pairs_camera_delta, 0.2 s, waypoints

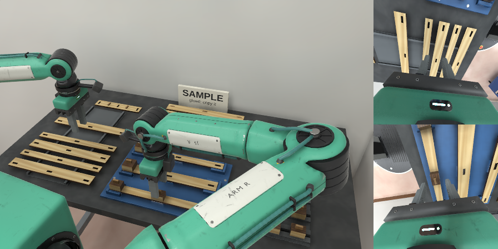R -77 169 879, 1 80 60, 31 -57 76, 50. L -341 0 1009, 2 80 60, -30 58 -76, 34. Base. Camera 731, -1 -80 -60

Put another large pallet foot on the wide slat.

R: position x=+30 y=-13 z=-21 rotation rx=+0.0 ry=+0.1 rz=+0.0 | L: position x=+0 y=+0 z=+0 | base forward=+0 left=+0 turn_left=+0.0
